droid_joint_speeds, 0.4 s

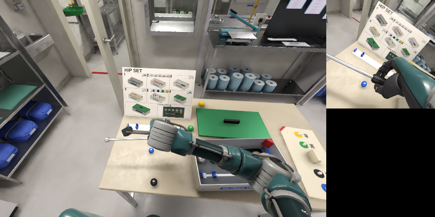R joints 55 11 -81 116 25 -89 77, 394 178 168, -6 14 -99, 94 34 -1, 20, tips 15 29 124, 23 64 125, 6 64 125, -10 42 56, -22 42 51. Torso joints 773. Base. Camera 127 29 693, 63 24 -74, 36 -93 0

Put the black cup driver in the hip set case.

[0.00, 0.00, 0.00, 0.00, 0.00, 0.00, 0.00, 0.94, 0.000, 0.000, 0.000, 0.000, 0.000, 0.000, 0.000, 0.000, 0.000, 0.000, 0.000, 0.000, 0.000, 0.000, 0.000, 0.000, 0.059, -0.201, -0.004]
